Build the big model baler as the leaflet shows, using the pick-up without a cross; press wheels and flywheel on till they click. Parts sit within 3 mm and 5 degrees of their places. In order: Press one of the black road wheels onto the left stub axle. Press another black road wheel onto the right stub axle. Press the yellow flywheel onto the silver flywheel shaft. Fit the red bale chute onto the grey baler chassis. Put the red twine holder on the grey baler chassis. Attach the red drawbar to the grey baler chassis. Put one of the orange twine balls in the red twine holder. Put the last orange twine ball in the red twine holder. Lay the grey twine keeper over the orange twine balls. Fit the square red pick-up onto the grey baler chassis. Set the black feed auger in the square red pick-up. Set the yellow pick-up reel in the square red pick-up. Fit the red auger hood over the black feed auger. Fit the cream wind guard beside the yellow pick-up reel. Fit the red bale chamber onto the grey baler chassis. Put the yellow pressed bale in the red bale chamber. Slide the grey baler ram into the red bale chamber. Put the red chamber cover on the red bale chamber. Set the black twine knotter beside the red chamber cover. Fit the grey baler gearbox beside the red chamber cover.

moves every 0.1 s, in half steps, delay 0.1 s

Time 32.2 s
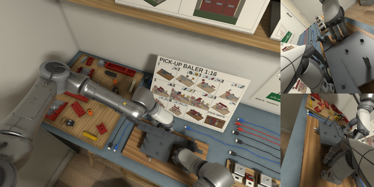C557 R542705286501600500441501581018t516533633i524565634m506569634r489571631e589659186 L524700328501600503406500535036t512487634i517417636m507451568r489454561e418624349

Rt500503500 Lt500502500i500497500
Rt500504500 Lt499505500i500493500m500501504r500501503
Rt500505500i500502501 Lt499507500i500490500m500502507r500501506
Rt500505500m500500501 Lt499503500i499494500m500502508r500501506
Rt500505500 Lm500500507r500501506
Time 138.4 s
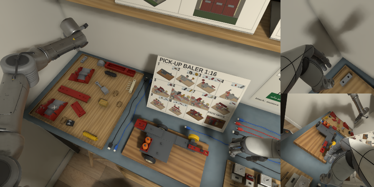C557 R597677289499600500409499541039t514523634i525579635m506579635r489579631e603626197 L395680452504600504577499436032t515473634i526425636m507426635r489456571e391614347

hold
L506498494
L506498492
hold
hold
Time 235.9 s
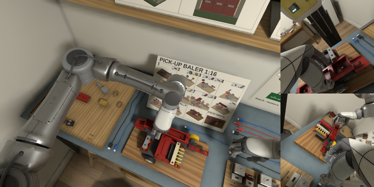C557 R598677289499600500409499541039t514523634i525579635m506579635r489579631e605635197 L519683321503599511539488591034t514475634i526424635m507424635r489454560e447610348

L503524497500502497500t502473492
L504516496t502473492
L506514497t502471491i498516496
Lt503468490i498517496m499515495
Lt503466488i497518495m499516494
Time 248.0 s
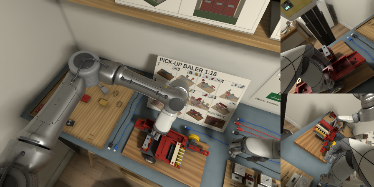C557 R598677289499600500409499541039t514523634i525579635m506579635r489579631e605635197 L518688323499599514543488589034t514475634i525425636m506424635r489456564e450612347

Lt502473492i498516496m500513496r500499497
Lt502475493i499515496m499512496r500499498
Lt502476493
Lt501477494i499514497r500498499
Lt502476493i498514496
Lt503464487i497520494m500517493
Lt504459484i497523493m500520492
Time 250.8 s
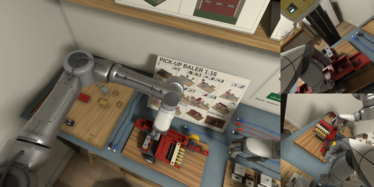C557 R598677289499600500409499541039t514523634i525579635m506579635r489579631e605635197 L519686321507600507538491592034t514475634i526425636m508424635r489453560e445613348

L501500496t503465488
L499502499t503465488
L497504500499500499500t503465488
L497506500t503466488
L496506499t503466488
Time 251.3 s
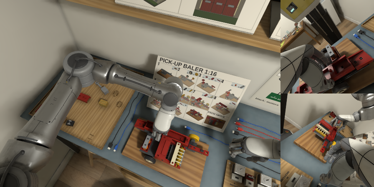C557 R598677289499600500409499541039t514523634i525579635m506579635r489579631e605635197 L519687321509599505537492593034t514475634i526425636m508424635r489453560e444615348

Lt503466488
Lt503465488
L499496499t503465488
Lt503465488
Lt503466488
Lt503466488
Lt504466488
L497498500t504465488
L497500500501498499500t504465488
L497502500t504465488
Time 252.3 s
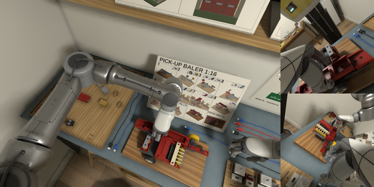C557 R598677289499600500409499541039t514523634i525579635m506579635r489579631e605635197 L519688321509599505537492593034t514475634i526425636m508424635r489453560e444615348

L497508500t504466488
L499514499t504466488
L499514499t504466488
L497508500t504465488
L497502500t504465488
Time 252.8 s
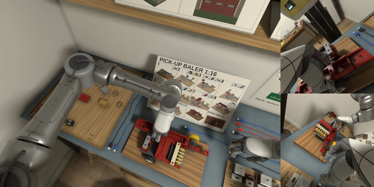C557 R598677289499600500409499541039t514523634i525579635m506579635r489579631e605635197 L520691321509599506536491593034t514475634i526425636m508424635r489453560e444617348

Lt504465488
Lt504466488
Lt504466488
Lt503474492i498515496m499513495
Lt501491498i499505499m500505499
Lt500501500i500499500m500499500
hold
Li500499500m500499500
Lt500500499i500499500
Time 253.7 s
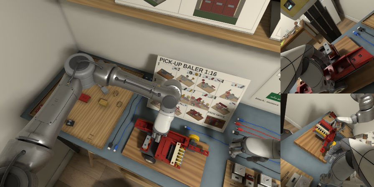C557 R598677289499600500409499541039t514523634i525579635m506579635r489579631e605635197 L519691321509599506536491593039t514477634i526423636m508422636r489453560e444617348

Lt500502500i500497500m500497500
Lt499506500i500493500m500493500r500501503
Lt499505500i500495499m499494499r500501506
Lt500502500m499498499r500501506
Lm499501500r500501506
Li500501500r500502505
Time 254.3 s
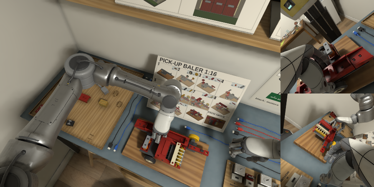C557 R598677289499600500409499541039t514523634i525579635m506579635r489579631e605635197 L519691321509599506536491593049t513482634i526417635m507417635r489455567e444617348

L497496500
L497490500r500501502
L499480499e507486499
L497464497
L496450499
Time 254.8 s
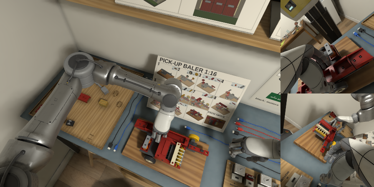C557 R598677289499600500409499541039t514523634i525579635m506579635r489579631e605636197 L520687321509599506536491593048t513481634i526418635m507417636r489457571e444614348

L487450504
L477458514t500499500i500501500m500502500
L457476525499500501500t501496500i500503500m500504499
L440492536497500503500t501489499i499505500m500505499r500500499e455490508
L420504547499502504500t500500501i499500500m500501500r500500501
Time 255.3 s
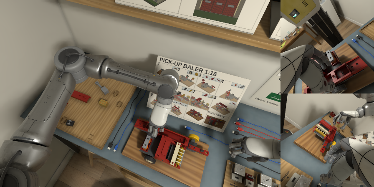C557 R598677289499600500409499541039t514523634i525579635m506579635r489579631e605635197 L512679326509599505536492593040t514477634i526421635m507421635r489457571e436609350

L409510553499502504500t500501500i499500500
L402516557497502506500t500502500i501500500m500500501r500500501
L399516560i501501500e428506504
L402516560499500504500m500501500e429500499
L402516560499500504500e432500497
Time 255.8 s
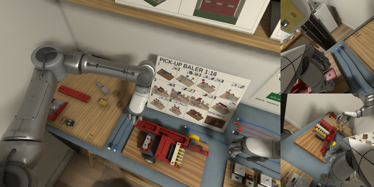C557 R598677289499600500409499541039t514523634i525579635m506579635r489579631e605635197 L488683341506600503538495593039t514477634i526421635m507421636r489457572e415609351

L402516560497502506500e438502494
L401516559e442500492
L402518557499502504500
L403520559500502506500
L408522557500502506500
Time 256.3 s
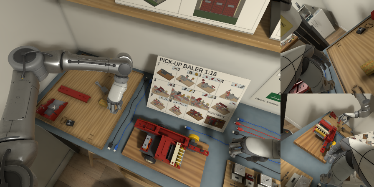C557 R597677289499600500409499541039t514523634i525579635m506579635r489579631e605635197 L463688357503600501539498592039t514477634i526421635m507422635r489457572e398609349

L412524553499500504500
L426524545499500504500e477510494
L445522532e489506497
L472512517
L490504504
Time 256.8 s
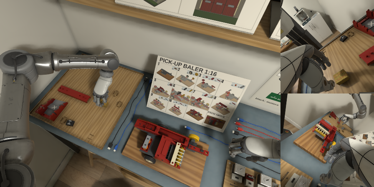C557 R597677289499600500409499541039t514523634i525579635m506579635r489579631e605635197 L446693367501600499539500592039t514477634i526421635m507422635r489457572e391611348

hold
hold
hold
hold
L501498496
L504496496
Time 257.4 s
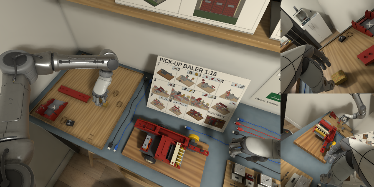C557 R597677289499600500409499541039t514523634i525579635m506579635r489579631e605635197 L446693367500600500539500592039t514477634i526421635m507422635r489457572e391611348

L503496497
hold
hold
L493518501
L489538506
L487550507
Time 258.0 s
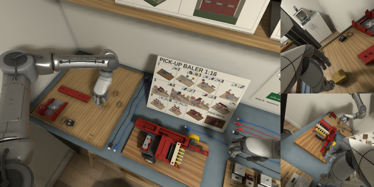C557 R597677289499600500409499541039t514523634i525579635m506579635r489579631e605635197 L446696367500600500539500592039t514477634i526421635m507422635r489457572e392613348

L489546506501500501500i500501500m500502500
L493530501t501496501i500505500m500505500
L499514499t501493501i500508500m500509500
L500504497t502490500i500510500m500505500
Lt501495500i500505500m500505500
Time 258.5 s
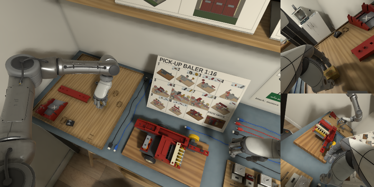C557 R597677289499600500409499541039t514523634i525579635m506579635r489579631e605635197 L444704369500600500539500592028t515472634i526427635m507428636r489457572e393617348

L499500499t500499500i499500500m500501500
L499502499t501483495i498507498m500509497r500500498
Lt504467487i497515495m499516493r500500497
Lt505459481i497520492m499520490r500500497
Lt504461482r500500497
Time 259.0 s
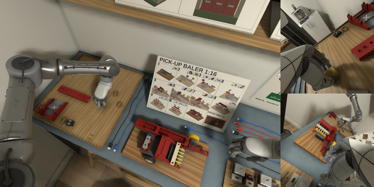C557 R597677289499600500409499541039t514523634i525579635m506579635r489579631e605635197 L444705369500600500539500592023t515469634i525429635m506430635r489457569e393617348

Lt504461482i498521492m499521490r500500497
L501496496t504462483i498521493m499520491r500500497
L509484492t504463483i498520493r500500497
L521470485500502500500t503464485i498519494m501518492r500499497
Re499504507 L543458469t503467486i498518494r500499497e524482507
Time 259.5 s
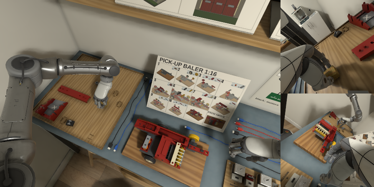C557 R597677289499600500409499541039t514523634i525579635m506579635r489579631e605635197 L445703368500600500539500592022t515468634i525429635m505430635r489456565e393616348

L564454457t502468487m500517493r500499497e537478509
L580452447500502500500t502470488i498516495m498516493
L587452443t502471489i498515495r500499498
L588454441500502500500t502472490m499515494
L588454441500502500500t502473490r500498499
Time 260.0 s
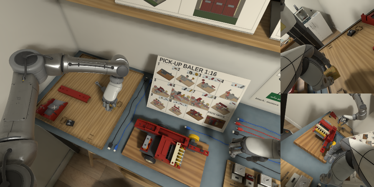C557 R598677289499600500409499541039t514523634i525579635m506579635r489579631e605635197 L464692356499600501541499591023t515469634i526430635m506430635r489455561e403612350

L588454441t501473490i498514496e571490509
L588456441499502499500t501473490e573488506
L590460440t501472490e579486503
L590466437499502499500t502471490
L591474439500502500500t502471490i497515495
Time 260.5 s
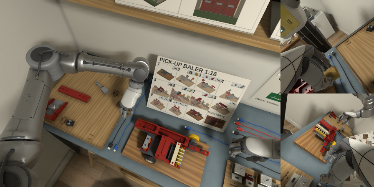C557 R598677289499600500409499541039t514523634i525579635m506579635r489579631e605635197 L487681341499600501543499590023t515469634i526430635m507430635r489453560e421608351

L590484440500502500500t502472490
L581496445499502499500t501472490e586508491
L567506454499502499500t501472490
L543512469t501471490
L521514482t501471489
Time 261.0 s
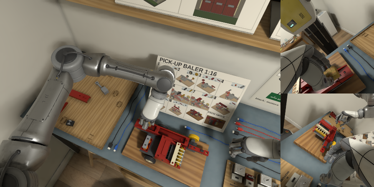C557 R598677289499600500409499541039t514523634i525579635m506579635r489579631e605635197 L508679327498600501545500589023t515469634i525430635m507430635r489453560e440610349

L506510494500500497500t501471489
L499502499t501471489
Lt501470489m499515493
Lt501470489m499516493
Lt501470489
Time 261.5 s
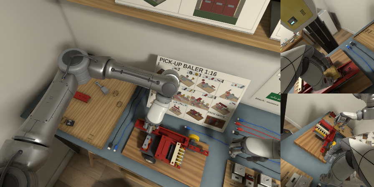C557 R598677289499600500409499541039t514523634i525579635m506579635r489579631e605635197 L510681326499600501545500589023t515469634i525430635m507430635r489453560e441611349

Lt501470489i499516495
L496500501t501470489
Lt501470489
Lt501470489i497515495
Lt501470489i497514495m499515494
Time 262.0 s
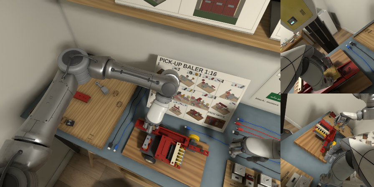C557 R598677289499600500409499541039t514523634i525579635m506579635r489579631e605635197 L510681326499600501545500589023t515469634i527430635m507430635r489453560e441611349

Lt501470489
Lt501471489i498515495
Lt501470489
L496500499503500500500t501469488
L497502497503498500500t501469488m500516493
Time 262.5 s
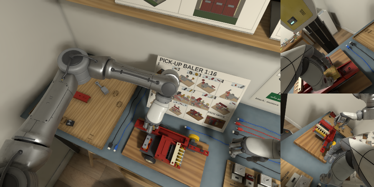C557 R598677289499600500409499541039t514523634i525579635m506579635r489579631e605635197 L509681326499600501545499589023t515469634i526430635m506430635r489453560e441611349

L496504496t501469488
L497510497501498499500t500470488
L497516497t500470488
L499518499t500470489
L497518500500500500500t500470489
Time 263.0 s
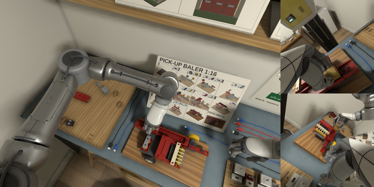C557 R598677289499600500409499541039t514523634i525579635m506579635r489579631e605635197 L509685325499600503543498590023t515469634i526430635m508430635r489453560e441613349

L497516500t500469488
L497512500t500469489
Lt500470489
Lt500470489
Lt500470489m498515494
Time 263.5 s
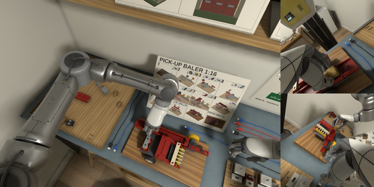C557 R598677289499600500409499541039t514523634i525579635m506579635r489579631e605635197 L510687325499600502543498590023t515469634i526430635m508431635r489453560e441615349

L497500500t500470489
Lt500469489
Lt500484496i499507498m500508497
L497498500t500500499i501500500m501500500
Lt500501500i500499500
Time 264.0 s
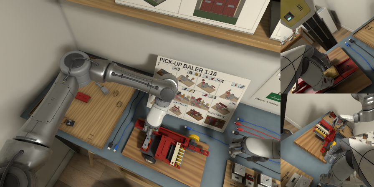C557 R598677289499600500409499541039t514523634i525579635m506579635r489579631e605635197 L509687325499600502544498590024t515471634i526430635m507430635r489453560e441615349

Li500499500m500499500
Lm500499500
Lt500500499i500499500m500499500
Lt499504500i500495500m500495500
Lt499505500i500493500m500493500r500502505
Lt499504500i500496500m500493500
Lt500501500m500497500r500501506
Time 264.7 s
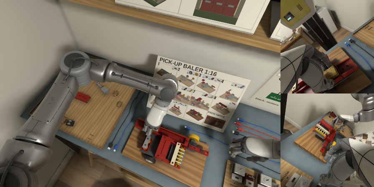C557 R598677289499600500409499541039t514523634i525579635m506579635r489579631e605635197 L509687326499600502543498590036t514476634i526423635m507423635r489455563e441615349

Li500501500m500499500r500501506
L496492499t500499500r500501505
L494482500m500500501r500501504e506488500
L487470510500502500500
L474464522500504500500
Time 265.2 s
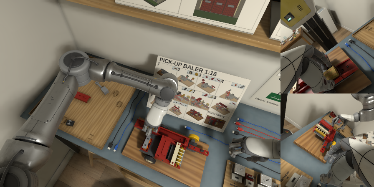C557 R598677289499600500409499541039t514523634i525579635m506579635r489579631e605635197 L509685326499600503544498590037t514476634i526423635m507422635r489456571e440612349

L454470539500508500500t500501500i500498500m500499500
L437480556500510500500
L424492569499512501500e450496507
L420504573499512501500t500501500e448494504
L419508574500514500500
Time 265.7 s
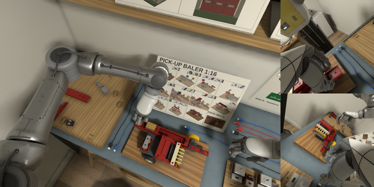C557 R598677289499600500409499541039t514523634i525579635m506579635r489579631e605635197 L495680339500600502551499586039t514477634i526421635m507422636r489456571e427609351

L420510576500514500500
L419512574500514500500
L419514574500514503500e459506498
L419514574501514501500e469502500
L422514574501514501500
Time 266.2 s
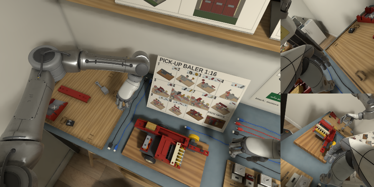C557 R597677289499600500409499541039t514523634i525579635m506579635r489579631e605635197 L475683359500600501561499579039t514477634i526421635m507422636r489456571e414610351

L422518574501514501500
L420522573501512501500
L422526571501512501500
L424526569501514501500e489514500
L433528560501512501500
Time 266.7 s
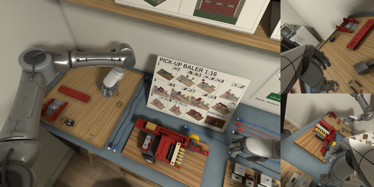C557 R597677289499600500409499541039t514523634i525579635m506579635r489579631e605635197 L455689378500600500570500572039t514477634i526421635m507422636r489456571e405613351

L449526548501508501500
L467522529501506501500
L484510513
hold
hold
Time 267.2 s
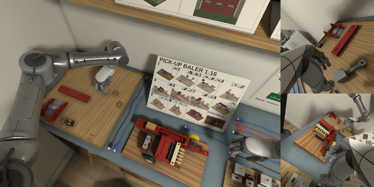C557 R597677289499600500409499541039t514523634i525579635m506579635r489579631e605635197 L446694388500600499574500568039t514477634i526421635m507422636r489456571e404616351

hold
hold
L501498499
L503498497
hold
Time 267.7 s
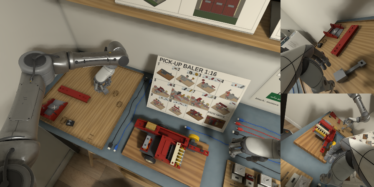C557 R597677289499600500409499541039t514523634i525579635m506579635r489579631e605635197 L446694388500600500574500568039t514477634i526421635m507422636r489456571e404616351

hold
hold
L496518501
L491536506
L490548507
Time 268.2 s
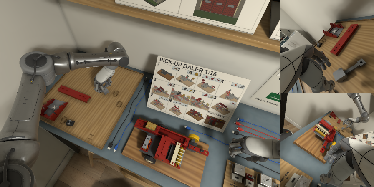C557 R597677289499600500409499541039t514523634i525579635m506579635r489579631e605635197 L446697388500600500574500568039t514477634i526421635m507422636r489456571e405618351

L493544504t500499500i500501500m500502499
L496530501501500499500t501495500i500505500m500506499
L499514499t501492500i500508500m500509500
L500504497t502490500i500510500m500506500
Lt500497500i500505500m500504500
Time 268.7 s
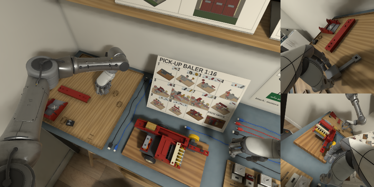C557 R597677289499600500409499541039t514523634i525579635m506579635r489579631e605635197 L445705389500600500574500568026t515471634i526428636m507429635r489456571e406622351

Lt500495499i499503499m500503499
L499502499t502478493i498510497m499511496r500500498
Lt504462484i497518494m499518492r500500497
Lt505458480i497521492m499520490r500500497
Lt505459481i497522492m499521490r500500497
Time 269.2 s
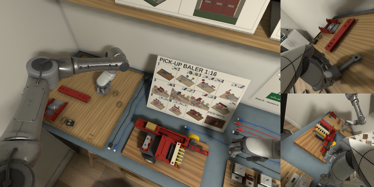C557 R597677289499600500409499541039t514523634i525579635m506579635r489579631e605635197 L445705389500600500574500568022t515469634i525429635m507430635r489456568e406622351

Lt505459481m499522490r500500497
L499498496t504461482m499521491r500500497
L503486494500494500500t504463484i497520493m499520492r500500497
L509474492500486500500t503465485i497518494m498518492r500499497
L521464485500470500500t503468487i498517494m498517492r500499497e513482502
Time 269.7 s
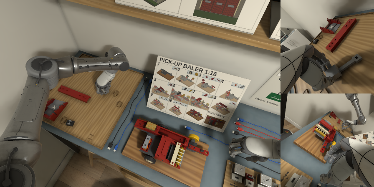C557 R597677289499600500409499541039t514523634i525579635m506579635r489579631e605635197 L446703389500600500570500571022t515469634i525430635m508430635r489456564e406621351

L533460476500454500500t503470489i498515495m498516493r500499497
L544462471500440500500t502472490m499515494r500499498
L550464468500432500500t502473490i498514496
L553466465499430499500t502473490m500514494r500499499
L553466465499428499500t502473491e494484500
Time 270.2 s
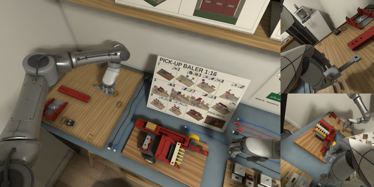C557 R598677289499600500409499541039t514523634i525579635m506579635r489579631e605635197 L457694382499600501526499596023t515469634i526430635m507430635r489454561e406617351

L553466465499428499500t502473490e487480498
L553464465499428499500t502472490e479478496
L551466466500428497500t502473490e472476494
L551468466500428497500t502472490
L550470465500430497500t502472490m498515494
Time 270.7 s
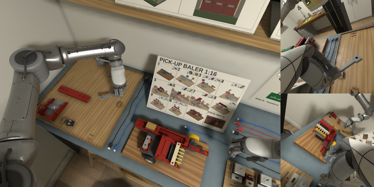C557 R597677289499600500409499541039t514523634i525579635m506579635r489579631e605636197 L471686373499600501463499593023t515469634i526430635m508430635r489454560e398610349

L550472465500430497500t502471490
L550474465499428496500t502471490m499515494
L550476468499428496500t502472490e472470488
L548480466500428497500t502471489
L550480468501428499500t502472489
